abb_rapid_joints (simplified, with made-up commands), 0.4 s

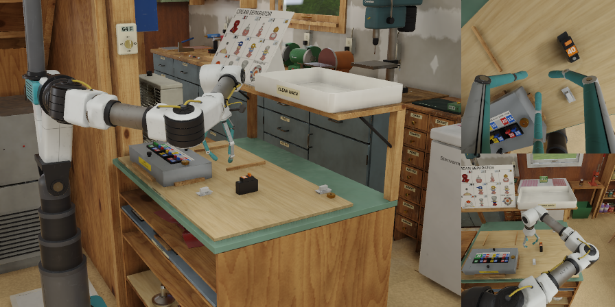R joints 82 58 -69 105 -96 91 15, 538 -219 989, 19 10 -98, -85 -48 -21, 50, tips 0 -32 199, 27 16 199, -27 16 199. Torso joints 344. Base. Camera -300 -1802 1558, 46 84 -30, 88 -48 -1
MoveAbsJ [82.1,58.3,-69.4,104.7,-96.3,91.0,15.0], v10, fine, tool0;
g_MoveTo 50.2;
Set_thumb [0.0,-31.5,199.3];
Set_index [27.4,15.5,199.2];
Set_middle [-27.0,16.0,199.4];
Set_torso [344.4];
Set_base [0.0,0.0,0.0];

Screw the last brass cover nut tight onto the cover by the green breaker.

MoveAbsJ [77.2,66.5,-67.6,90.4,-94.9,74.1,-6.1], v300, fine, tool0;
g_MoveTo 50.4;
Set_thumb [0.0,-30.8,199.2];
Set_index [27.7,14.8,199.3];
Set_middle [-26.5,16.1,199.4];
Set_torso [346.0];
Set_base [0.0,-0.2,0.0];
